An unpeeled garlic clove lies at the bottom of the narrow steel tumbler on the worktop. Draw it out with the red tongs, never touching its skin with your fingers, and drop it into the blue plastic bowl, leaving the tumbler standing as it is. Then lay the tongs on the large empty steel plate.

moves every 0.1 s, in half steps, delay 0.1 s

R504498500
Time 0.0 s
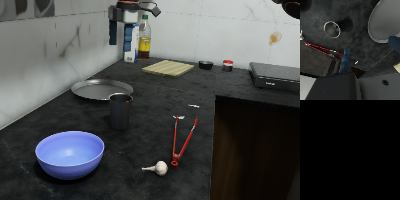C520 R484538463500600500448500585096e548467473

R504492498
R502478498e500484500
R502462500e498468500
R504452500e500458500
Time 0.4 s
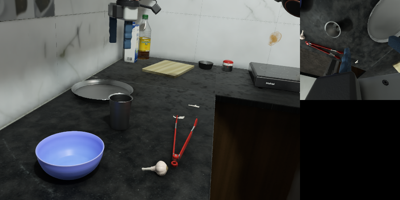C520 R484535463500600500448500585096e548465473

R506452498e500458502
R504456498e500460500
R502468500e498466500
Re498482500
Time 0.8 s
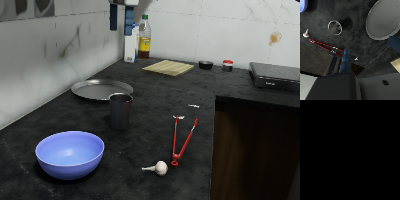C520 R484525463500600500448500585096e549456473

hold
hold
hold
hold
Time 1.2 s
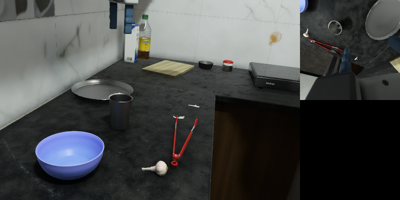C520 R484524463500600500448500585096e548453473

R501492490496508498497
R497488478492516497500
R497488454481522491500
R500490430467524488495
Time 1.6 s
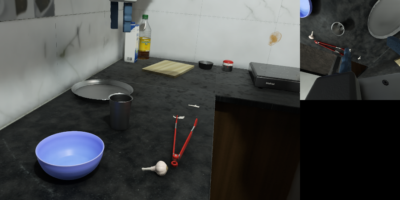C520 R483523460502600495455506589093e547454471

R507500419451524487500
R513510419439524490500
R512516439434526498500
R504516462434530508495
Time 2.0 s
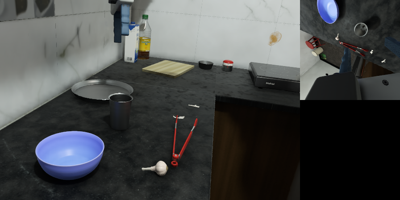C520 R484524443507590458473543586088e546458471

R493516486439540516500
R484518507447548521500
R477524521458556527500
R478532529468562526496
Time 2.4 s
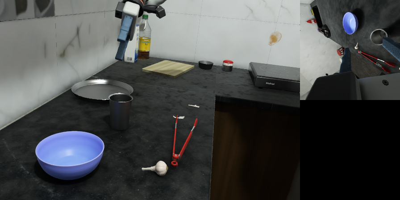C520 R481528442478564426489574567083e553464486

R486542529477566521500
R491548523487566515500
R496546504495562510500
R501542490500558504495
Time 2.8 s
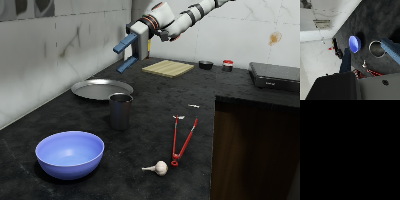C520 R477538448437548439508582556079e570484502

R513542477506550494500
R524540462509542483500
R529530450511538479500
R534520444512536473495
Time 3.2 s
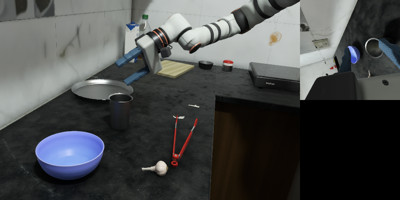C520 R480547443423554467533578553074e581510497

R546514439512534467500
R556510436511534459500
R570510437513534451500
R578512443515536447496
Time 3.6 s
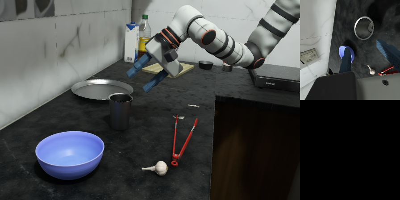C520 R491550430436576492565560547069e583534465

R576522459517540451500
R567532480523546458500
R545552507528550470500
R526570528531550480496
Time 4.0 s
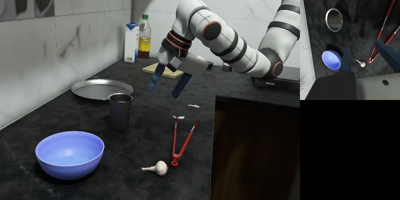C520 R506556423467592520592527528065e582534433

R524586537527550484500
R536590530521550485500
R553578511515546481500
R564558492511540477500
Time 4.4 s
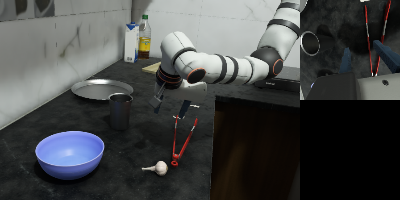C520 R513575430492589545599512494061e580532429

R553534487507528482500
R537518488503518488500
R520508493499508492500
R508500497
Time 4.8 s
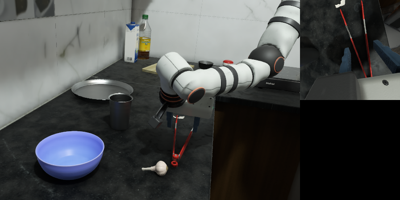C520 R523582427512586549597500475061e578530426

R502498498500500500500
hold
hold
hold
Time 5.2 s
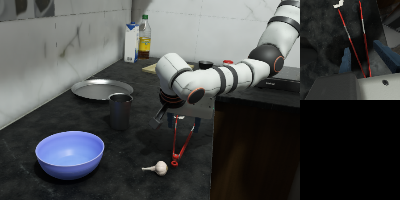C520 R523582427513586549597500475061e578530425

hold
R502498500
hold
R504498500
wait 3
R502506496
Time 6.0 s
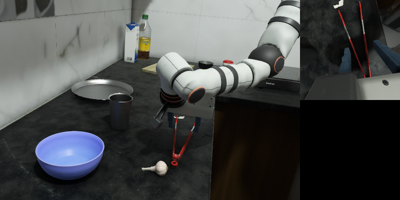C520 R523582427513586549597500475061e578530425

R502512494500498500500
R502522494
R504530496498498502500
R504534500
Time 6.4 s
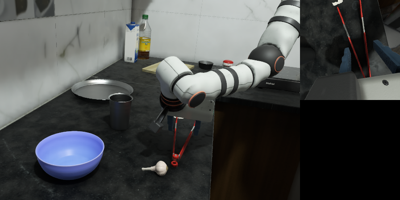C520 R523585426512586549597500476061e578530425

R502532504500498500490
R502524504
R502514502500500500470
R508506499
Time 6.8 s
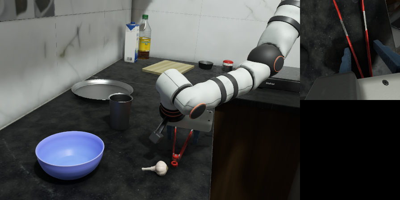C520 R523592427512587549597500477059e577530425

R512502497498500500460
R518500495
R522500495500500500500
R520498495
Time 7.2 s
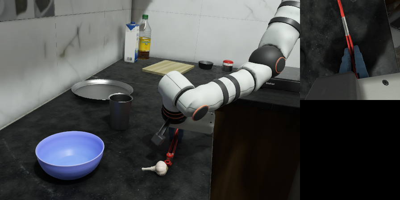C520 R525593426512587548597500477011e579531425

R516498495
hold
R504498500
hold
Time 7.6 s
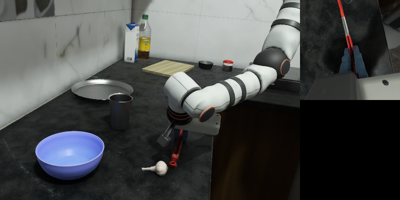C520 R528593426512587548597500477011e582532425

hold
hold
R500490498500498500500
R500480500502494500500
R500468502504484496500
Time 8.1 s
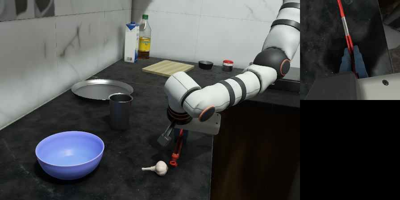C520 R528592426511587548597500478011e582532425

R498460504507472490500
R494458506511458483500
R489460509515446477500
R487460513518440473500
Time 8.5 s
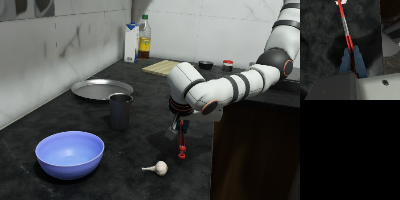C520 R527584427507584554600493499011e584532424

R487460517522438471500
R485458519524438468500
R483454521526440466500
R483452523528444462500
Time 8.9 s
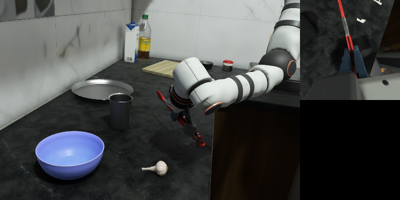C520 R523576430496575567585468541011e585532423

R481452523529446460500
R479450521529448458500
R479448521529450454500
R477448520529452452500
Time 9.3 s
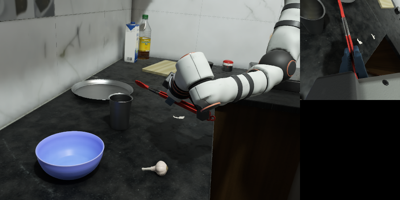C520 R519565436487562577548436560011e585532423

R473450518527454450500
R471450514527454448500
R467448512527456446500
R465448510527456446500
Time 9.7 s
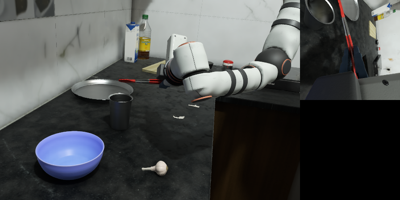C520 R512554440480553583497415553011e582532424

R460448509525456446500
R458448505525456448500
R456448505525454448500
R454452503525454448500
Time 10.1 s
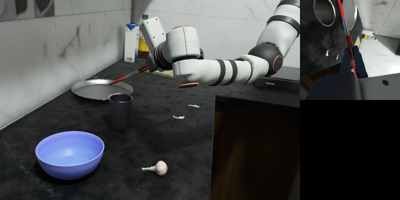C520 R503543442473546584448419527011e576529425

R452454501525454448500
R452460499525454448500
R450464497523452448500
R449468493523450448500
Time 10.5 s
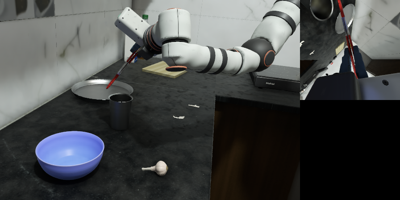C520 R492533442463544582416447490011e571526425

R451474491521452451500
R455478491519454457500
R461484490516460463500
R473488492510470473500
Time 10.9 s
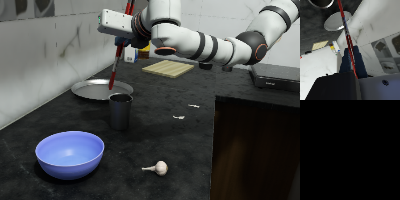C520 R481528441452547574413485453011e565522426

R486492495507480484500
R496494496
hold
hold
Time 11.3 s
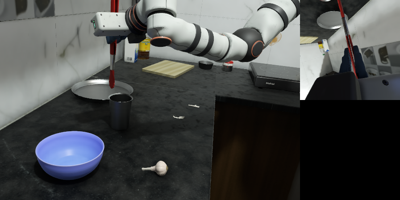C520 R477526440448550569420500440011e563521426

R502498500500500500500
R504498500500500500512
R508498503500500500500
R514498507
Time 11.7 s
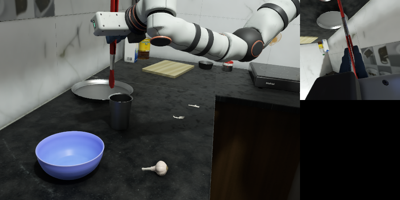C520 R477526440448550569420500440017e563520426

R525498516
R531500522500500500497
R532508524
R525516520500500500508
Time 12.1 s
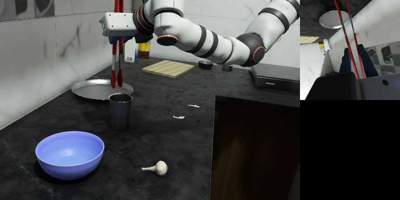C520 R482527444448550569421500439023e566524429

R517530511
R508542503
R506554500
R504564500
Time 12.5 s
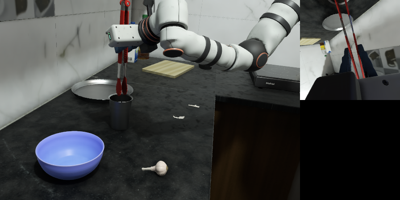C520 R484535446448550569421500439022e570528432

R502570500
R502572500
R504566500
R504558500500500500500
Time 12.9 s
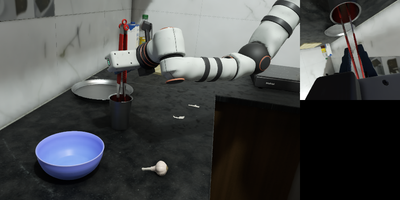C520 R484551446448550569420500440022e573530434

R504544500
R502532500
R502518500
R504510498500500500490
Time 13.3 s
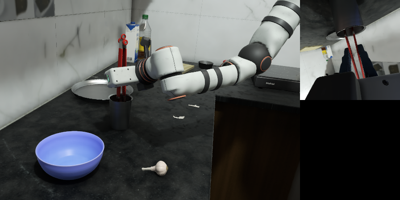C520 R484559447448550569420500440022e574531434

R502506498500500500490
R498502498500500498490
hold
R500502498
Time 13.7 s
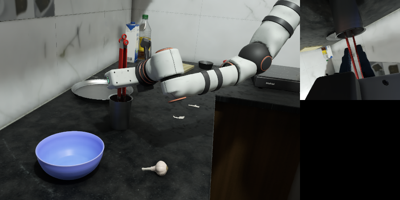C520 R484560446448550569420500440019e574531434

hold
R500502498498500500504
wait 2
R500492498
R502482498
R502460500
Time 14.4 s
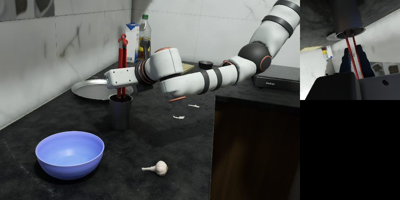C520 R484560446448550569420500440019e573530433

R504442500
R504424500
R502414500
R502412500
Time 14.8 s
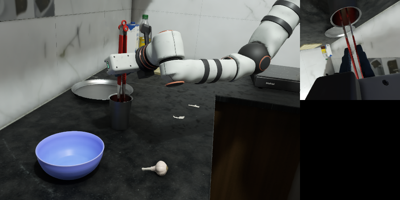C520 R484548446448551569420500439019e573530434

R502418500
R502436500
R504454498
R504472498
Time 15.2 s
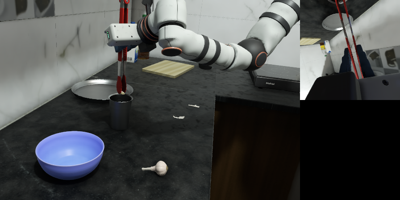C520 R483532446448551569420500440019e569528432

R504486500
R502494500
hold
hold
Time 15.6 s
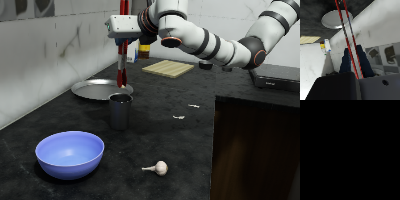C520 R484528446448550569420500440019e568527432

hold
hold
hold
R506496498
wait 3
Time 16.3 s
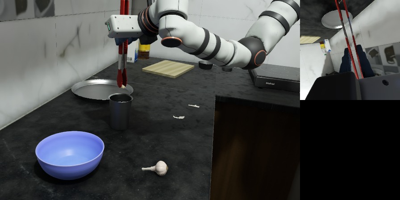C520 R484528446448550569420500440019e569527431

R495500486500492500500
R484504469500482498500
R470510442500466498500
R458514414498452498500
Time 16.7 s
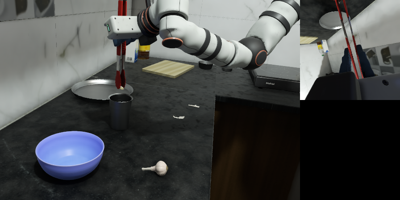C520 R482528443444551566424501435019e569527430

R449518393498440498500
R446522379498432500500
R448524373498430500500
R450524371498430502500
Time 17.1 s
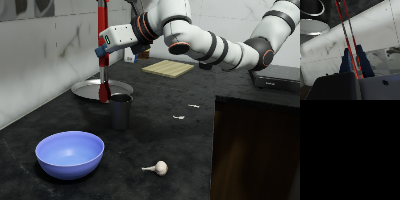C520 R471533421423552537457502410019e571526425

R456526375498434504500
R465532386498440504500
R476540413496452504500
R486548443496468504500
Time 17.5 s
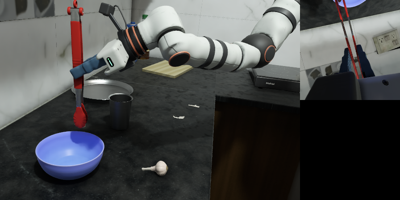C520 R460539395414551498503501400019e569523421

R494552468498482502500
R501550486
R504538496498496500500
R506524498
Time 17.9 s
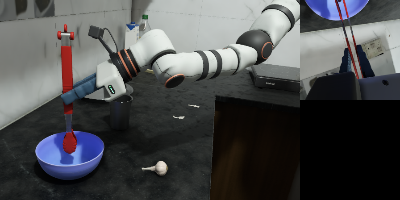C520 R458550387415549484519500402019e567521421

R504512500
hold
hold
hold
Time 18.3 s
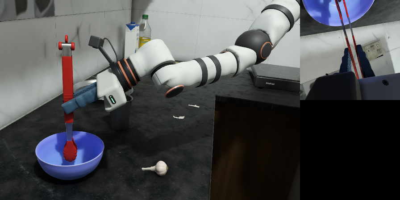C520 R458554386415549483520500402019e566521422

hold
hold
hold
R502496500
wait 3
R504498500500500502510
R504498500500500502506
hold
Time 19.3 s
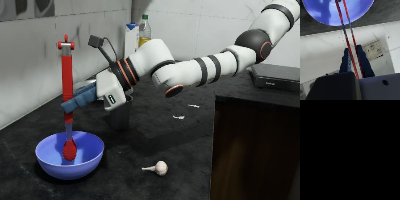C520 R458554386415549483520500402019e566521422

hold
hold
hold
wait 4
R504490500
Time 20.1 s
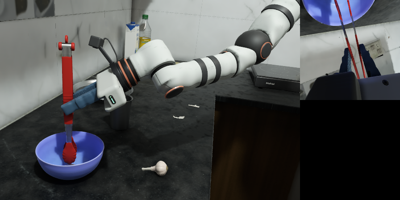C520 R458554386414549483520500402026e566521422

R502482500
R502468504500502500500
R501450508498504500500
R499444522492512499490
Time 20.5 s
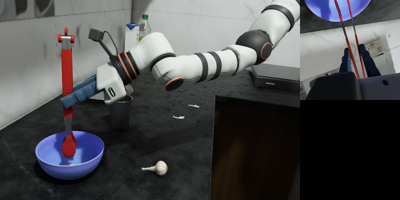C520 R458549387414549483519500402026e567521422

R497448544484522497490
R495458570476534496490
R494472595468546496500
R495480609462554498492
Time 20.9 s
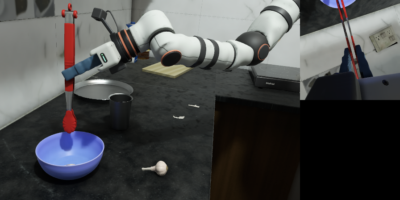C520 R457539399414550493499484401017e566522424

R497486614458558499492
R499490614458558499494
R503494612458558499494
R507496612458560499495
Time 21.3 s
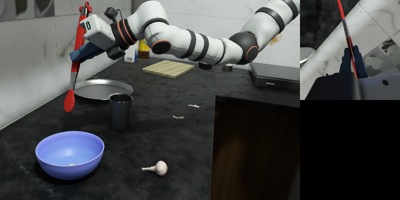C520 R455537424416553513460455420011e564524434

R509498608458562501500
R509500606460560501500
R511500602460560501500
R512498597458560501500
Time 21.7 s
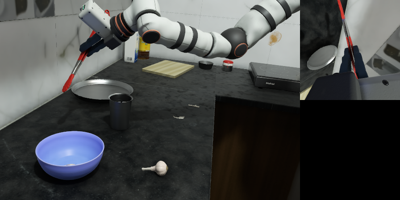C520 R456538447426560530433436463011e561523444

R514498595458560501500
R516498591458558501500
R518498587458558503500
R517498583456558505500
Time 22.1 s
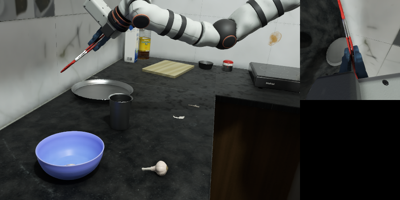C520 R459538467441572537429432517010e556518453

R517496581456558505500
R517494577458558505500
R517494573458556505500
R514494569456554507500
